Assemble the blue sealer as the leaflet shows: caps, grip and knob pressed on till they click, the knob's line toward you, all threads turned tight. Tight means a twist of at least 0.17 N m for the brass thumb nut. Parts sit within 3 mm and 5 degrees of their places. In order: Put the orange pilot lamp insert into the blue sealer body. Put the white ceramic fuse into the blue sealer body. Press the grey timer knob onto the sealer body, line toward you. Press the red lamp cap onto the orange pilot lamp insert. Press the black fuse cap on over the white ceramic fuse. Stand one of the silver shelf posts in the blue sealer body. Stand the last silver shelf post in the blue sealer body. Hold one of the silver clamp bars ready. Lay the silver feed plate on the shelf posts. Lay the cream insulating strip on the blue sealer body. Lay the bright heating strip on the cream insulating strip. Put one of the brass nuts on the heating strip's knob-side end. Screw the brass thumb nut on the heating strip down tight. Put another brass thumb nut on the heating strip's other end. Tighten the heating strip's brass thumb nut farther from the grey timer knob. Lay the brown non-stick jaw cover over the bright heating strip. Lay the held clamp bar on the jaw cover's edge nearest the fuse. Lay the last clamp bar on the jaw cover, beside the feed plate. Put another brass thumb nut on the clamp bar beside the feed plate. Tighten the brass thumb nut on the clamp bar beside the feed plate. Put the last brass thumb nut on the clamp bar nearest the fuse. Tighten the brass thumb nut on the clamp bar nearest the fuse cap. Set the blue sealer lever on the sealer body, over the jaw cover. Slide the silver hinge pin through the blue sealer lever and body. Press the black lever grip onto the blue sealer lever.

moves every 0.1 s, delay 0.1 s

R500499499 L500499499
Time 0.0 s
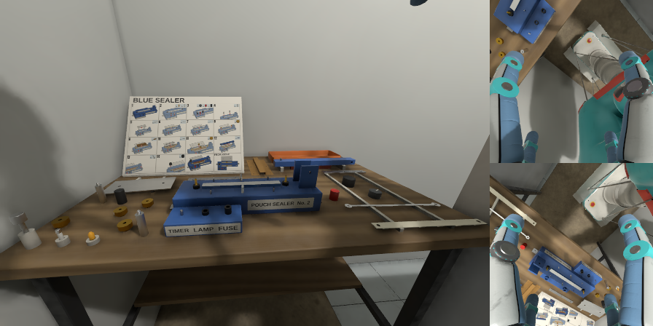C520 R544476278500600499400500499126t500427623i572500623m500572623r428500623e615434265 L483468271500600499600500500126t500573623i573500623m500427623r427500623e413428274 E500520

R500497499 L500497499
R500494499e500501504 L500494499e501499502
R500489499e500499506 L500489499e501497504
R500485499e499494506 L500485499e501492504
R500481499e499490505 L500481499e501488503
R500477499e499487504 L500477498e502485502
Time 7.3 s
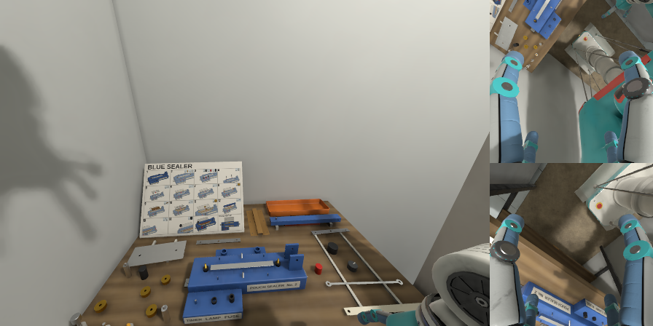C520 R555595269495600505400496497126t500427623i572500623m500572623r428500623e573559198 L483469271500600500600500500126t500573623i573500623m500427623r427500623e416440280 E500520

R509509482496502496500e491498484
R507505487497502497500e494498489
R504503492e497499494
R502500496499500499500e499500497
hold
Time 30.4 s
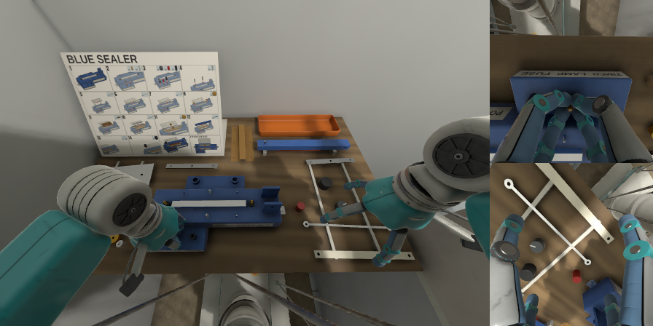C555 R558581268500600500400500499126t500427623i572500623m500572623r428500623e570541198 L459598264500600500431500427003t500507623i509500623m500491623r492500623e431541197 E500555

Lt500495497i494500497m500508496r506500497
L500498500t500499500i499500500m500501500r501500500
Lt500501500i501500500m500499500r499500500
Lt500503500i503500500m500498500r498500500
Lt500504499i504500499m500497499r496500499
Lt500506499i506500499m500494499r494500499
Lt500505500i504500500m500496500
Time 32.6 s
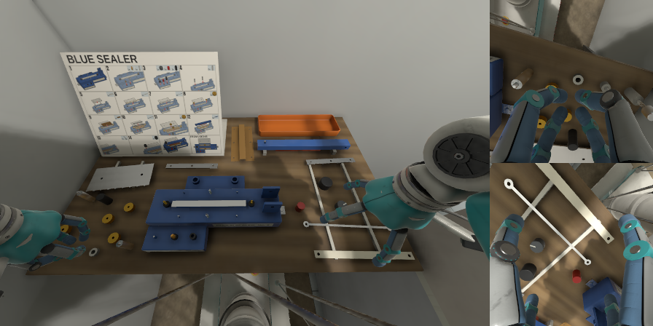C555 R558581268500600500400500499126t500427623i572500623m500572623r428500623e570541198 L409591258500600500454500411017t500515623i515500623m500485623r484500623e411535185 E500555

L473509496500497500500
L486505498
hold
hold
hold
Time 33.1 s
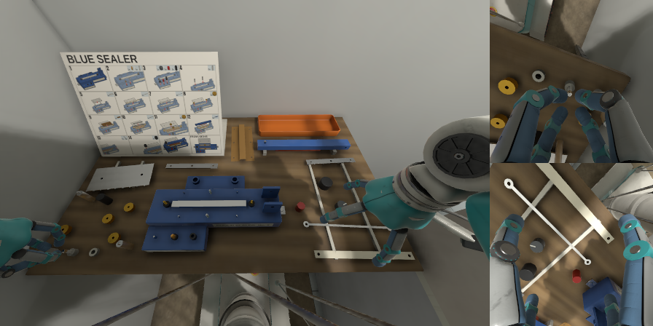C555 R558581268500600500400500499126t500427623i572500623m500572623r428500623e570541198 L397595256500600500459500409017t500515623i515500623m500485623r484500623e406534184 E500555

hold
L501505500
L501511501499500500500
L501514501
L501515501
L501513500
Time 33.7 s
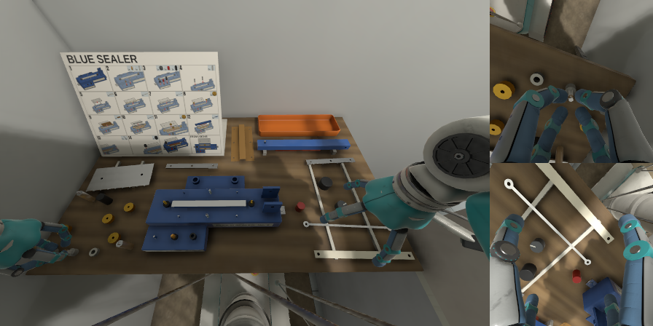C555 R558581268500600500400500499126t500427623i572500623m500572623r428500623e570541198 L397600257500600500459500409017t500515623i515500623m500485623r484500623e407535186 E500555

L500509500
L500504500
hold
hold
Lt500496500i496500500m500504500r504500500
Lt500495500m500505500r505500500
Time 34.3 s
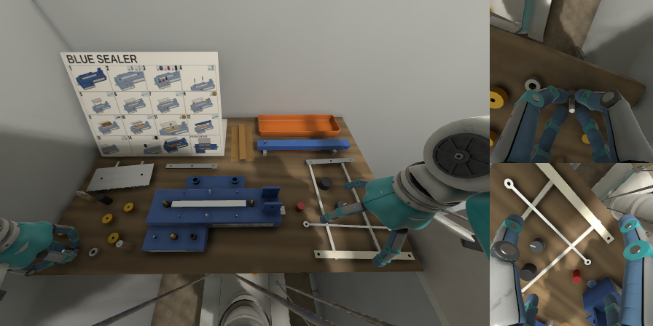C555 R558581268500600500400500499126t500427623i572500623m500572623r428500623e570541198 L397603257500600500459500409017t500515623i515500623m500485623r484500623e407535187 E500555

Lt500495500i495500500m500505500r505500500
Lt500495500i495500500m500506500r505500500
Lt500495500i495500500m500506500r505500500
Lt500495500i495500500m500506500r505500500
Lt500500499i494500499m500501499
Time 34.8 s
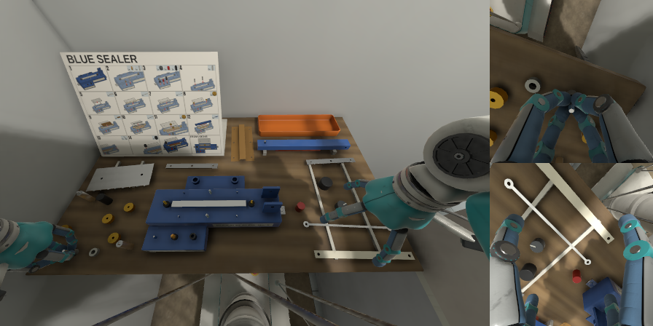C555 R558581268500600500400500499126t500427623i572500623m500572623r428500623e570541198 L397603257500600500459500409004t500508624i509500623m500491624r490500624e407535187 E500555

Lt500497499i498500499m500505498r503500499
Lt500493497i493500496m500510495r508500495
Lt500490495i489500493m500514492r513500492
Lt500490494i488500493m500515492r513500492
hold
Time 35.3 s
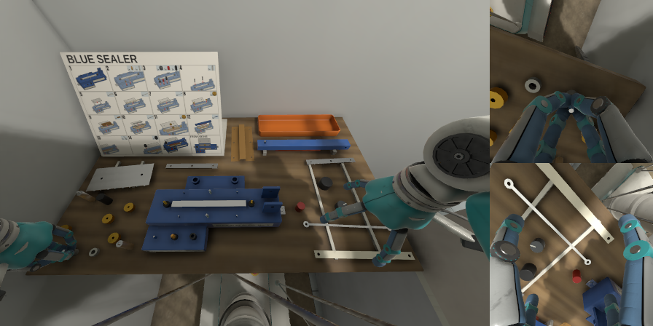C555 R558581268500600500400500499126t500427623i572500623m500572623r428500623e570541198 L397603257500600500459500409001t500507624i507500623m500492624r492500624e407535186 E500555

Lm500514492
hold
hold
L500488500
L500478500e501499496
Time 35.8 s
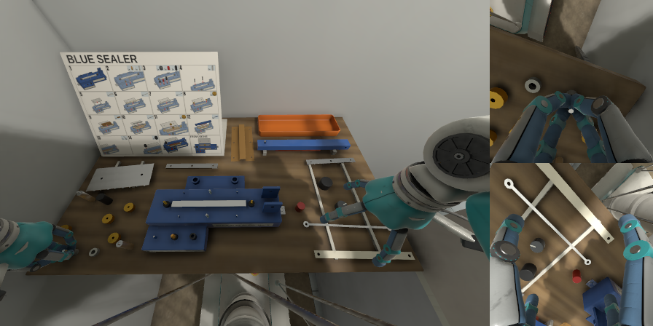C555 R558581268500600500400500499126t500427623i572500623m500572623r428500623e570541198 L397603257500600500459500409001t500507623i507500623m500492624r492500623e407535186 E500555

L504473500500501500500
L511473501500504500500
L525475503500512500500
L541479506500519500500
L554483507500525500500
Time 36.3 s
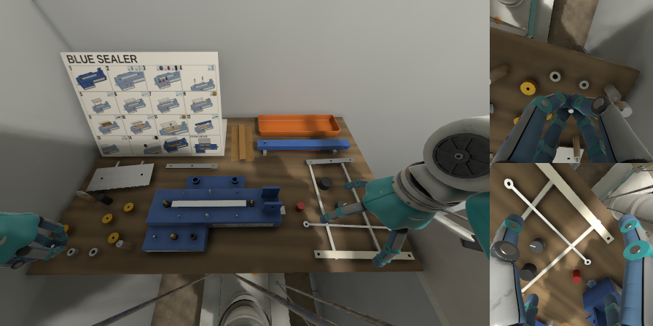C555 R558581268500600500400500499126t500427623i572500623m500572623r428500623e571541198 L405590257500600500448500414001t500507623i507500623m500492624r492500623e407534185 E500555

L563487508500528499500
L566492508500527499500
L567495508500526499500e516510523
L566497508500527499500e519511526
L566500507500527500500
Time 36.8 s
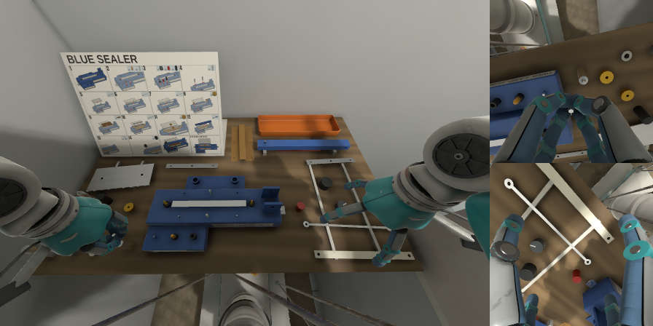C555 R558581268500600500400500499126t500427623i572500623m500572623r428500623e570541198 L442585262500600500411500454001t500507623i507500623m500492624r492500623e413539196 E500555

L562503507500526500500
L556505506500524499500
L544507505500518499500
L530507503500510500500
L516504501
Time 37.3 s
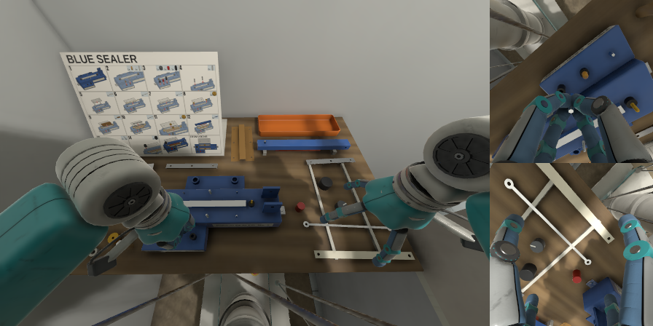C555 R558581268500600500400500499126t500427623i572500623m500572623r428500623e570541198 L467588265500600500401500488001t500507623i507500623m500492624r492500623e421542209 E500555

L505501500500501499500
L500499500
hold
hold
L500500498500500499500
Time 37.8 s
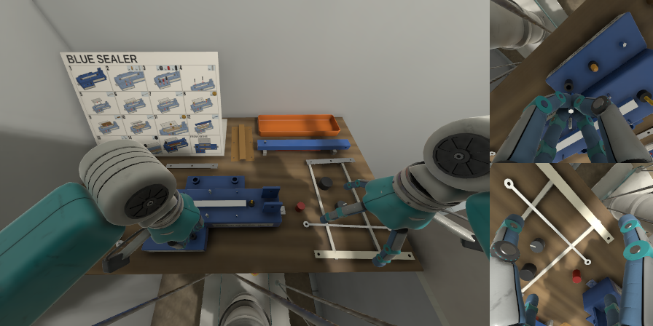C555 R558581268500600500400500499126t500427623i572500623m500572623r428500623e570541198 L470589265500600500401500490001t500507623i507500623m500492624r492500623e423542211 E500555

L499502497501500497500
L499503497501500497500
L499504497500500498500
L500504498
L500504499500500499500
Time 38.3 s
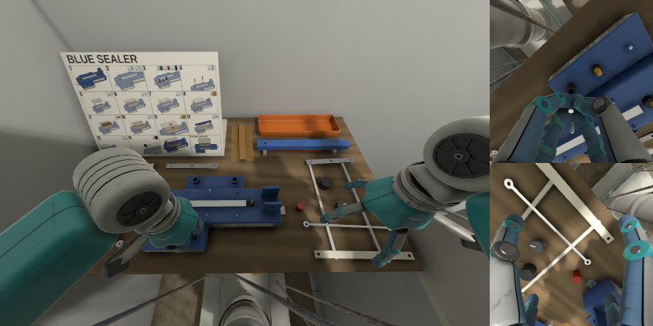C555 R558581268500600500400500499126t500427623i572500623m500572623r428500623e570541198 L470591264504600500401504490001t500507623i507500623m500492624r492500623e422542209 E500555

L500504500
L500504500
L500504500
L500503500
L500503500
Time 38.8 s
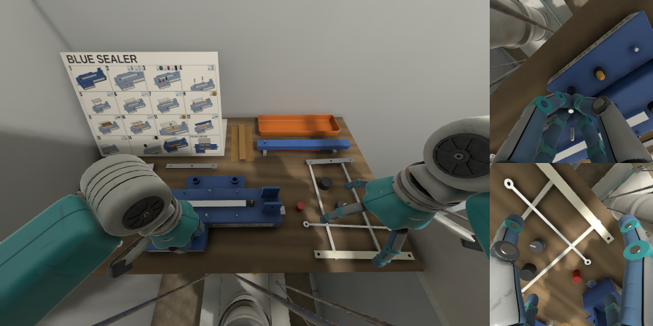C555 R558581268500600500400500499126t500427623i572500623m500572623r428500623e570541198 L470594264505600500401505490001t500507623i507500623m500492624r492500623e421542208 E500555

L500504499
L500504499
L500504499t500492495m499515491r512500493
L500504500
L500503500
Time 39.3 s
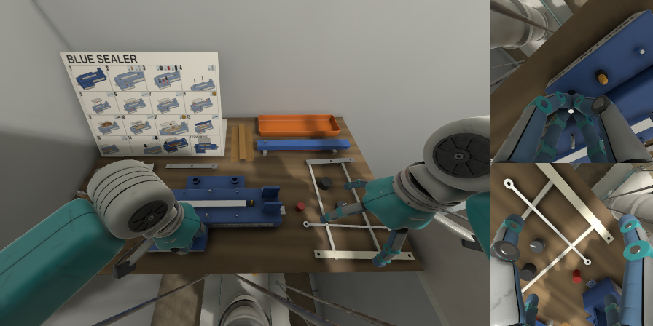C555 R558581268500600500400500499126t500427623i572500623m500572623r428500623e570541198 L470597264505600501401505490001t500507623i507500623m500493624r492500623e421542208 E500555

L500499500
hold
hold
hold
hold
